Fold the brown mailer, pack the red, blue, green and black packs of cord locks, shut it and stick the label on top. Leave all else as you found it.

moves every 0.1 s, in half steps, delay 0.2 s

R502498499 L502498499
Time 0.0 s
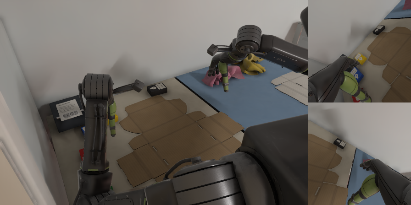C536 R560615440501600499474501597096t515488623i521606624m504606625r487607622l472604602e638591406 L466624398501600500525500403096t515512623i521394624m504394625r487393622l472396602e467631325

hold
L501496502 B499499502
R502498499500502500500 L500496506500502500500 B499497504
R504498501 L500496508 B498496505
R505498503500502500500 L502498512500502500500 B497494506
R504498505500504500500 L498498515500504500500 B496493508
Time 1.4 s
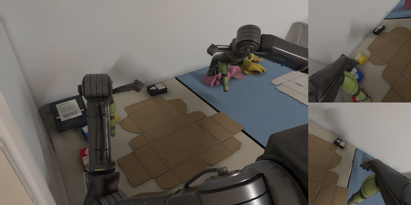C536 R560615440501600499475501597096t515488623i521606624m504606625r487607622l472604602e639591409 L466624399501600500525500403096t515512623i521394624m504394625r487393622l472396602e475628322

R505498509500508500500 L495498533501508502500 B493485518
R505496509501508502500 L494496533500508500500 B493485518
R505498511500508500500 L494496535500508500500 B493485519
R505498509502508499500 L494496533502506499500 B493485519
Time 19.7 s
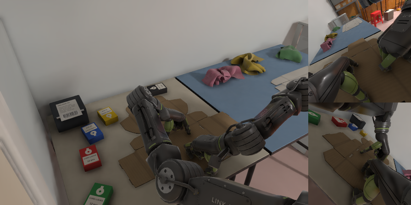C536 R535653375492600503433492574035t516511610i516579609m506544574r490540566l479539560e616605403 L521650403514597483417502444071t513514622i513400625m507456565r490458558l478459552e515612332

R487454527t498509496e497470509 Lt502489503m500500502r500500501l501501501
R486456529t497511495e499468511 Lt502487504i501505502
R487464531t497512495 Lt503484505i502507502m499500500r499500500
R488478529t496512494 Lt503483505i502508502m500500498r499499499l500499499
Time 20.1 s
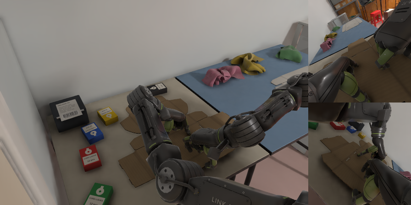C536 R534646377492600503433492574037t517509611i516579609m506544574r490540566l479539560e616602404 L522650404513598482417501444072t512515622i513401626m507455565r490458557l479459552e515612332

R491490524t497511495
Rt497509496 Lt503485504r500499499
Lt503487504i502507502r500500499
Rt498503499 Lt503489503i502505501
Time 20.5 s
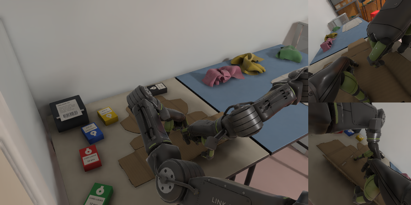C536 R532641379492600503433492574028t515518606i516579609m506544574r490540566l479539560e615598405 L521650403514598483417502444071t512513622i513400625m507456563r490457557l478458551e515612332

Rt499500501 Lm500500501r500501501l500501501
Rt499499501
R504512505t499498502 Lt503489504i502504502m500500502
R511514495 Lt503490503i502503501m500500502r500500501l501500501
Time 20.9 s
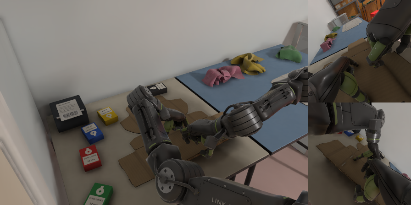C536 R532641379492600504433492574027t515519606i516579609m506544574r490540566l479539560e615598405 L521650403513598483417502444072t512514622i513399625m507456564r490458557l478459552e515612332

R517524482501500504500t498499501 Lt503491503i502502501m500500503r500501502l501501502
R522536470503498510500t499501500i500499498 Lt503492503i502501501m500501503r500501503l501501503
R520540471505496515500t501500499i500498499 Li501500500m500501503r500501503
R510542484506494519500t502501499i500499499 Li501501500m500500503r500500503l500500502
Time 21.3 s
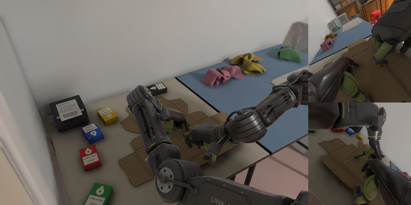C536 R535645376490599504434490574029t514517607i516579609m506544574r490540566l479539560e616600405 L521650404514597482417502445071t513514622i514400625m507456567r490459559l479460554e515612332

R501528502507494517500t502502499i500499500 Lt502487504i501505502m500500501r500500501
R493506517505498511500t501505499i500496499m500500499r500500499l500500499e511500507 Lt502484504i501508502m500499498r500499498l500499499
R491482524507500510500t500502500i500498500m500500501r500501500e505486509 Lt502483505i501509502m500500497l501499498
R491464526512500513500t501505500i501495499m500500498r500501498l500501498e503480510 Lt502484504i501509502m500500497r500500497l501499498
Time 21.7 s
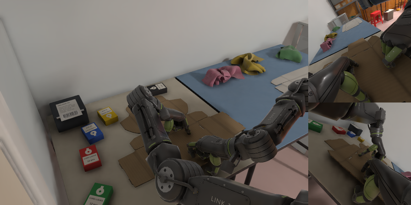C536 R536651374478597508433479571027t516519606i516577607m506544574r490540566l479539560e619607404 L521650404514597482417502445071t513514622i514400625m507456569r490459562l478460556e515612332

R494458529515500514500t500499500i500499500m500500501r500500501l500500501 Lm500500497r500499497l500499498
R497458537517500516500t500503499i500497499m500500498r500500499l500500499
R502466547517502516500t500499500i500501501m500500501r500500501l500500501 Lt502486504i501507502m500499498r500499498l500500498
R510474553517504514500t499500499m500500501 Lt502487504m500499498
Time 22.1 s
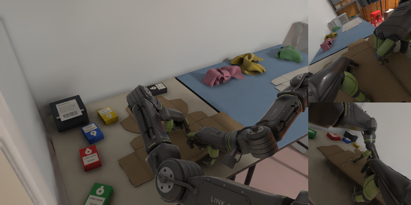C536 R534645380469594517436466569024t517519607i517573607m506544573r490540565l479539559e621603407 L521650404514597482417501444071t513514622i514399625m507456565r490458558l478458553e515612332

R520484557514508510500 Li501506502m500500499
R524492557512510507500t497502498i500501500e528490516 Lt502485504i501508502
R526500559511514501500t496503499e523490514 Li501508502
R528504558508518498500t496503499e517494509 Lt502486504i501506502
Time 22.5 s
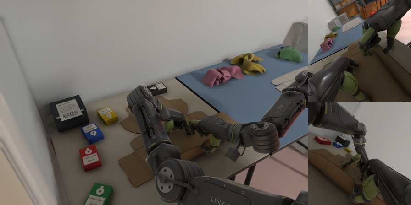C536 R536640390462588529442453566027t519517607i517574608m506544574r490541566l479539559e626602410 L521650404514597482417501444071t513514622i514400625m507455563r490457557l478459552e515612332

R523510556505518494500 Lt502485504i501507502
R517514555505518494500t497502499 Lt502484504i501508502r500500499
R509520550503514495500 Lt502483504i501509502m500499499
R501522544503508497500
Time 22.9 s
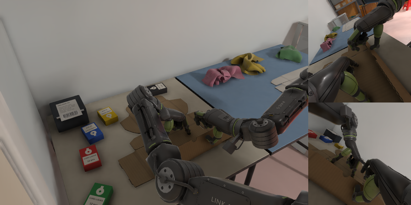C536 R541641401467587537448450570025t517519606i517574608m506544574r490541566l479539559e630600412 L521650404514597482417502444071t513514622i514400625m507456563r490457557l478459551e515613332

R497522532501504498500
R497522526501504498500
R499520523 Lt503487504i503507503
Lt503490503i503505502m500501501r500500501
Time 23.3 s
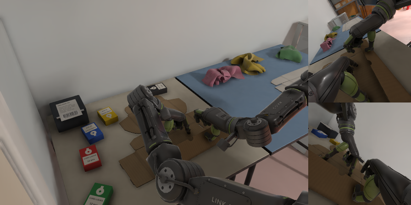C536 R541644406470587540451450572024t517520605i517574608m506544574r490541566l479539559e631601412 L521650404513598482417501444071t512513622i512399625m507455563r490457556l478459551e515612332

Lt504492503i504503502m500501503r500500502l500500501
Rt499499501 Lt504487504i504507503l500500502
Lt503485504i503510503m500500501r499500500l500500501
R502510514t500499501 Lm500500499l501500499
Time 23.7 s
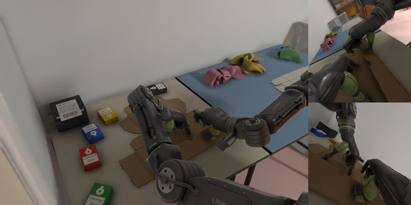C536 R541644407471587540451450572023t517521605i517574608m506544574r490541566l479539559e631602412 L522650404513598482417501444070t511513622i512399625m507456565r490458558l478459552e515613332

R506502506t500498502i500502500 Lt503487504i503508503m500500498r500500498
R515488493t497493503i499505501e501488504 Lt503488503i503506502
R527474479t496494503i499501500
R541472469497502497500t495488508i499505506 Lt502490503i502504501m500500501r500500501l500500501
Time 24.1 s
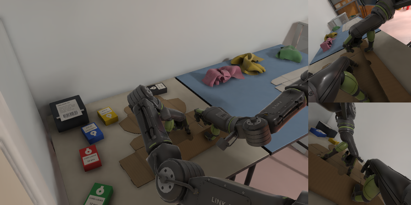C536 R542643407471587541452450572025t519520606i517576608m506544574r490541566l479539559e631602412 L522650404513598482417501444070t512513622i512400625m507456564r490458557l479459552e515613332

R553480469492502494500t494490508i499504505 Lt502492503i502503501m500500502r500500502
R562490479491498492500t493488511i499509511 Lt502493503i502501501m500500503r500501503l500501502
R569498493492494494500t500497506i500503506e558490520 Lt502494503i502500500m500501504r500501503l501501503
R566502509492490494500t504500506i501507510e574486521 Li502500500m500501504r500501503l501501503
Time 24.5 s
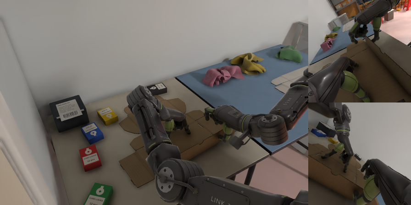C536 R552638401474589538451454574041t512506615i515582613m506544574r490541566l479539559e633599414 L521650404514597482417502444070t514513622i513400625m507456565r490458558l478459552e515613332

R555506521491488492500t505501504i500504506e577480520 Lm500500504r500501503l500501503
R534506523491490492500t501500503i500503504 Lt502494502i502500501
R516506518491494492500t501500502i500500501 Lt502494502m500500502r500500502l500500502
R505504509492496494500t501500501 Lt502494502m500500502r500500502
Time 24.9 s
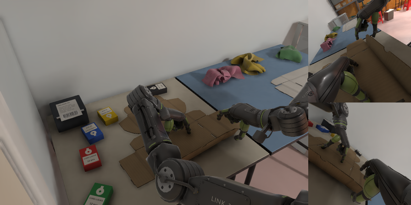C536 R564639403476592531444461573048t514503623i515590625m506544574r490541566l479539559e648597418 L521650404514597482417502444071t513513622i513399625m507456570r490459562l479461556e515612332

Lt502490503i502504501m500500501r500500501
R500500500 Lt502485504i502508502m500500498r500500498l501500498
Lt502483504i502510502m500500497
Lm500500497r500500497l501499498
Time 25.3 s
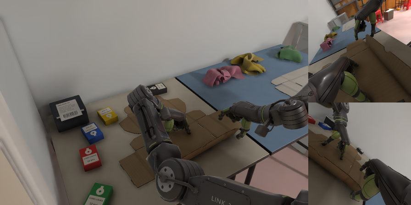C536 R566640404478594526441466573048t515504625i515590625m506544574r490541566l479539559e653595419 L522650404513597482417501444071t513514622i513400625m507456572r490459564l478460557e515612332

Lm500500497r500500497l500499498
Lm500500497l500500498
R496500499 Lm500500497r500499497l500500498
Lt502486504i502505501m500500497l500499498
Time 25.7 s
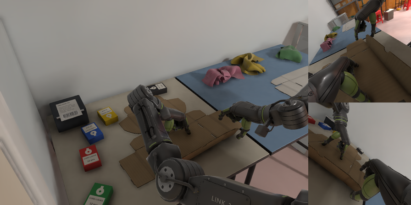C536 R566640404478594526441466573048t515504625i515590625m506544574r490541566l479539559e653595419 L522650404513597482417501444071t513514622i514401626m507456567r490459560l479460554e515612332

Lt502488504i502502501m500499498
R500500500 Lt502490503i502501500m500499500r499499500
Lt502486504i502506502m500500501l500500501
R501500502 Ll501500500
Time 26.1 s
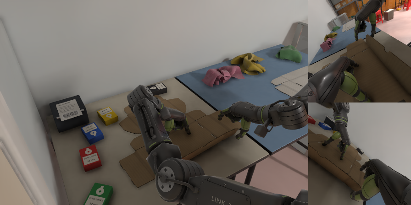C536 R565640404478594526441466573048t515504625i515590625m506544574r490541566l479539559e653595419 L522650404514597482417501444071t513514622i514400625m507456564r490458557l478459552e515612332

R499500511500498500500 Lt501489503i501504501
R495498525500496500500 Lt501490503i501503501
R489496539498494501500 Lt502491503m500500501r500500501l500501501
R479494548496492501500 Lt502486504i502507502
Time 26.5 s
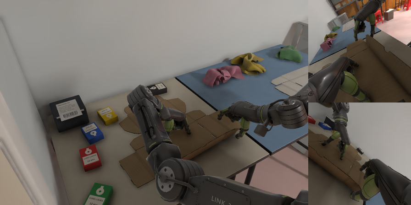C536 R565640406478594526440466572048t515504625i515590625m506544574r490541566l479539559e654595419 L522650404513597482417501444071t513514622i514400625m507456565r490458558l479459552e515612332

R469492547493492504500e511482503 Lt502484504i502509502m500500499r500500499l500500499
R458490540490492507500 Lr500499498
R449492526490494507500 Lt502487504i502507502m500499498
R444494509489498505500t499502500 Lt502488503i502506502
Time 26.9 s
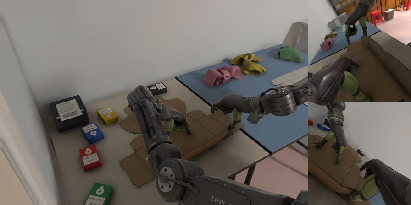C536 R560639415474594521437467570050t516502624i515590625m506544574r490541566l479539559e658592419 L522650404513597482417501444070t513513623i513399625m507456565r490458558l478459552e515612332

R447496491486506502500t499503500 Lt502490503i502505502
R455498476485514498500 Lt502489503m500501501r500500501l500500501
R467500462486518494500t501503500e436500490 Lt502485504i502509502
R480504456487520491500e438498488 Lt502484504m500500499r500500499l500499500
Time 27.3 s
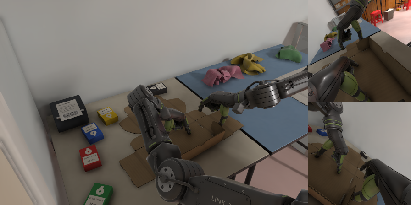C536 R549638416472595512438473574050t513502624i515590625m506544574r490541566l479539559e651592419 L522650404513597482417501444071t513513623i514400625m507455564r490457557l478459552e515612332

R491508459489518493500t503502500 Li501509502
R501510462492514494500 Ll501500499
R505508469494510495500t503499500
R502504479494506495500
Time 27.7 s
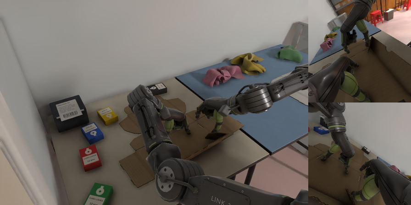C536 R546640407478597507448483583046t514506624i515590625m506544574r490541566l479539559e639593417 L522650404513597482417501444071t514514622i514401626m507455563r490457557l478458552e515613332

R500498492497504497500t501498500
R497486505500502500500t501497500
R496464514502500501500
R497450518502500501500t500497500
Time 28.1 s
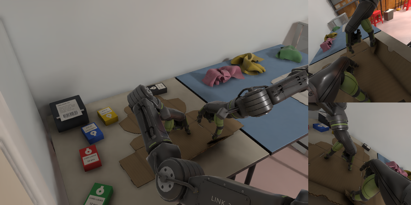C536 R546640404481598505451486586046t516505624i515590625m506544574r490541566l479539559e636594416 L522650404514597482417501444071t514514622i514401626m507455563r490457556l478459551e515612332

R497450511502500501500e499466504
R499462504t499499500
R500478500
Rt499501500
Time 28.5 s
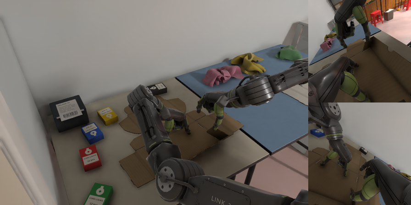C536 R545631407480598507451484586049t516503624i515590625m506544574r490541566l479539559e636589417 L522650404514597482417501444071t513514622i514401626m507455563r490457556l478459551e515613332

hold
hold
hold
hold
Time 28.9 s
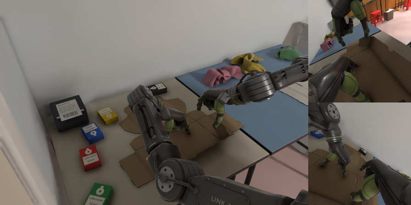C536 R545629407480598507451484586049t515503624i515590625m506544574r490541566l479539559e636587417 L522650404514597482417501444070t513514622i514401626m507455563r490457556l478459551e515613332

hold
R501500504500494500500 L503532489499500502500
R502502508502486499500 L503532489502500506500
R503502516503476497500 L503532489507500508500
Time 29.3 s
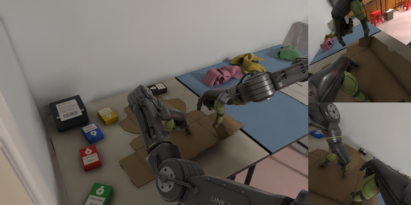C536 R545629407480598507451484586049t515503624i515590625m506544574r490541566l479539559e636587417 L522650404513598482417501444070t513514622i514401626m507455563r490457556l478459551e515613332

R505504522503468497500t500501499i500497496 L503532489510500512500
R504504526501464498500t500503497i500498498 L503532489512500513500
R503506524501464498500t500506500i500495501m500500499r500500499 L501532489515500514500
R503504524503464497500t500501498i500500498m500500501r500499500 L501532491515500514500
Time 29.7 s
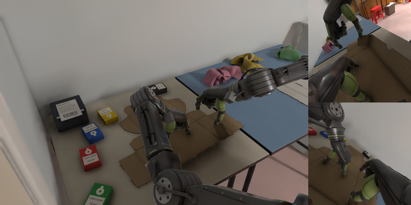C536 R546630410480598505435484574046t515504624i515588623m506544574r490541566l479539559e642587418 L522650404507599492417501445070t514513623i514401626m507455563r490457556l478459551e514616328

R504504526503462497500t500502501i500497499m500500499e535486506 L500532492513500515500
R502504527503462497500t501509501i501490498m500500498r500500498l500500498 L498532494510500514500
R504506526503464497500t500500497i500500496m500500501r500500501l501500500 L498532494507500510500
R504508526503462495500t500502498i500500499m500500501r500500501 L497532497502498508500
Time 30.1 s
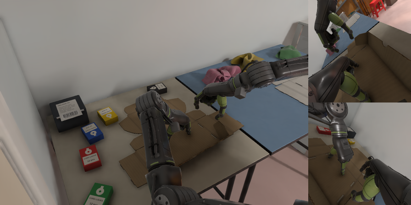C536 R547631415482598501417484553041t515508623i515585622m506544574r490540566l479539559e650586420 L522650404498600506416502445069t514513623i514401626m507455563r490457556l478459551e512622321

R502506527503462495500t500507500i500495500m500500498r500501498l500500499 L497532497499498504500
R502506527503462497500t500498497i500501495m501500500r500501500l500500501
R502506527503462497500t500499495i500502498m500500501r500500501l500500501
R502506527503462497500t500504500i500496499m500500499r499500500l500500499
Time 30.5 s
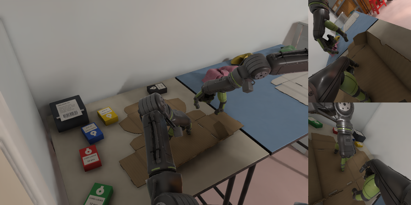C536 R548632420485599499405486528032t515514622i515579621m506544573r490541564l479539558e654583420 L522650404495599511416502445069t514513623i514402626m507455563r490457556l478459551e512624318

R501506523503462497500t500497498i500500494m500500501r500500501l500499500
R503508522503462497500t500499492i500500493m500500501l500500501
R503506524503462497500t500501497i500501501m499500500r500500499l501500500
R503506524503462497500t499498497i500500497m499500500r499500500l501500500
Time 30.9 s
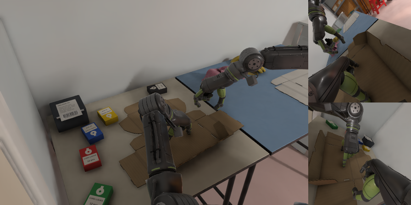C536 R549633426487599497401487501033t516513619i516579615m507543574r490540566l479539559e654585420 L522650404495599511416502445069t514513623i514402626m507455563r490457556l478459551e512624318

R501508525503462497500t500502495i500499498r500499500
R497518530503466497500t500508498i501493497m501500499r500500499l500500499
R492530534503474497500t500500497i500500497m501500500r500500501l500500501
R485552538501484498500t500501500i500498499r500501500l500501500
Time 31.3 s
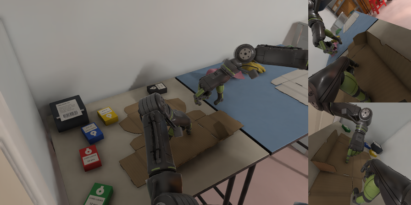C536 R550635431490599496404489473032t516514612i516579612m506543574r490540566l479539559e649589419 L522650404495599511416502445069t514513623i514402626m507455563r490457556l478459551e512624318

R479568542t500506498i500494498m500500498r500501498l500501498
R480572537502498499500t500499500i500501500m500500501r501500500l501500500
R485560527t500502499i500499498m500500499r500500499l500500499
R491542513t500495497i499506499m500500502r500499502l500500501
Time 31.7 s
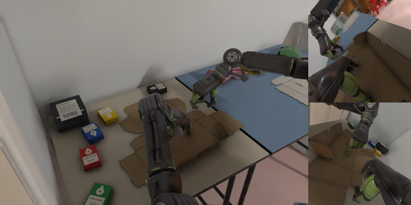C536 R546648440491600496407491464024t515519611i516573610m506543573r490541565l479540558e634596415 L522650404495599511416502445069t515513623i515402626m507455563r490457556l478459551e512624318

R495524506500500500500l500500501e486502494
Rr500500501
hold
R501504502t500498500
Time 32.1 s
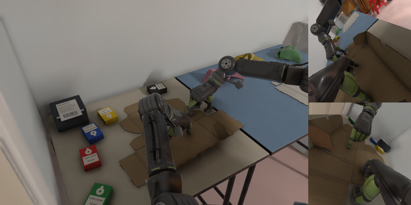C536 R545654441491600496407491463030t516516608i516578609m506543574r490540566l479539559e630598413 L522650404495599511416502445069t514513623i514402626m507455563r490457556l478459551e512624318

hold
Rt500498501
R496504499
R493504496t500497501
R485504492
R482506489
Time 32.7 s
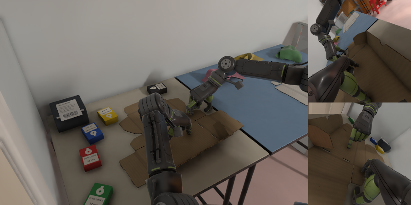C536 R545654441492600497407491463032t515514608i516579609m506543575r490540566l479539559e630598413 L522650404495599511416502445069t514513623i514402626m507455563r490457556l478459551e512624318

R482508489
R488508493t501500501
R490508495t501501501
Rt501502501
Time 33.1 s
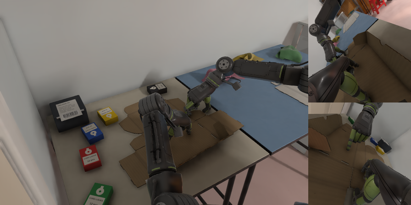C536 R543654440492600497407491463034t515512608i516579609m506543575r490540566l479539559e628598412 L522650404495599511416502445069t514513623i514402626m507455563r490457556l478459551e512624318

Rt501503501
hold
R491508492t501503500
R489504491t501504500
R486496490
R481480487t501505499
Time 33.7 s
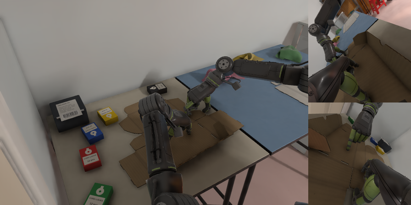C536 R543654440492600497407492464034t515512609i516579609m506543575r490540566l479539559e628597412 L522650404495599511416502445069t514513623i514402626m507455563r490457556l478459551e512624318

R476464484
R471452480497500503500t502507497
R467454475497500505500t502505500
R461460470496500507500t502507499i501496499m500500499r500500499l500500499
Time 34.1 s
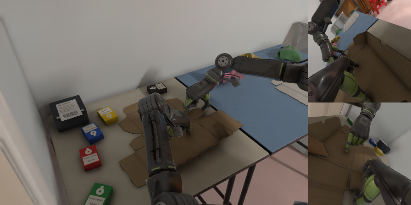C536 R541649439492600497407492464035t514511610i516579609m506543575r490540566l479539559e628596412 L522650404495599511416502445068t515512623i514403626m507455563r490457556l478459551e512624318

R456472467495498510500t502507500m500500497r500500498l500500498
R453492464492498515500r500500497l500500498
R456514465491500519500t502508497i500496498m500500497
R457536469489500524500t502507498i500496498m500500498r500501498l500500499
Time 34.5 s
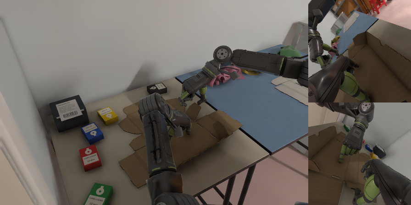C536 R535639434487599495408486463032t514513608i516576608m506544573r490540565l479539558e626592412 L522650404495599511417502445068t514512623i513403626m507455563r490457556l478459551e512624318

R461550474486500529500t503504499i501494499m500500498r500501498l500501498
R464548478485500532500t502496501i500502501m500500504r500500502l500500502
R469534480488500529500t502496501r500500502l501499503
R479530486491500519500t501495501
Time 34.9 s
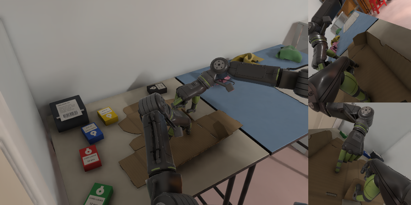C536 R525644428469594488412466465020t516522605i517570606m506544570r490541562l478540556e625600410 L522650404495599511417502445068t514512623i514403626m507455563r490457556l478459551e512624318

R489520493495500510500r500500502 Lt501489503i501503501
R503498503501500498500e504490507 Lt501491503i501501501m500500501
R514480512506500486500 Lt501490503i501502501m500500502r500500501l500500501
R529468525509500476500 Li501504501m500500501
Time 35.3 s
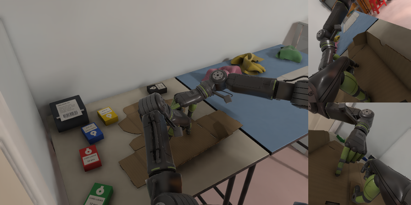C536 R521649425458589483417455467026t517518606i517574607m506544574r490541565l479539559e623608406 L522650404495599511417502445068t514511623i514402626m507455563r490457556l478459551e512624318

R541466531510500472500t500501500 Lt501493502i501503501m500500501
R541460531509502474500 Lt501494502i501501501m500501502r500501502l501501501
R535452525507500481500t499502500 Lt501495501i501500500m500501503r500501503l501501502
R522450516505500490500 Li501499500m500501503r500501503l501501503
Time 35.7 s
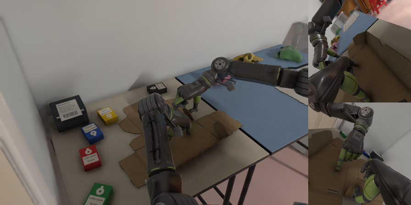C536 R530641431476597490410474465026t517518607i517575607m506544575r490541566l479539560e627597411 L522650404495599511417502445068t514511623i514401626m507456565r490458558l478459552e512624318

R511458509 Lt501496502m500500503r500501503
R503476503 Li501498500m500500503l500501502
R501492502 Lr500500502l500500502
Lm500500502r500500502l500500502
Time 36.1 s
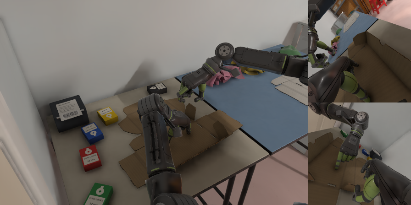C536 R533633433480598493409479464025t517519607i517575607m506544575r490541566l479539560e629592413 L522650404495599511417502445068t514511623i514400625m507456569r490459561l479460555e512624318

hold
Lt501496502
Lm500500501
hold
R499502504 Lt501495502i501500500r500500501
